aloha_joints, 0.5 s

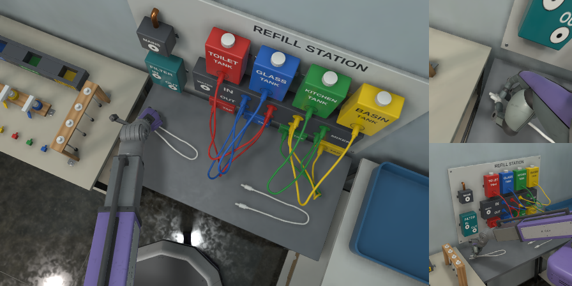R joints -14 68 143 -8 -36 49, 712 180 770, -2 34 -94, 91 -37 -16, 0, tips 19 36 105, 21 58 104, 7 32 71, -8 28 65, -17 31 57. Torso joints 709. Base. Camera 377 -174 2017, 25 6 -97, 23 -97 -1
[-0.244, 1.181, 0.143, -0.134, -0.628, 0.848, 0.00, 0.019, 0.036, 0.105, 0.021, 0.058, 0.104, 0.007, 0.032, 0.071, -0.008, 0.028, 0.065, -0.017, 0.031, 0.057, 0.709, 0.000, 0.000, 0.000]

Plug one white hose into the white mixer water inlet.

[-0.196, 1.113, 0.127, 0.234, -0.521, 0.294, 0.00, 0.021, 0.059, 0.085, 0.024, 0.038, 0.089, 0.007, 0.032, 0.069, -0.008, 0.029, 0.063, -0.017, 0.031, 0.056, 0.709, 0.000, 0.000, 0.000]
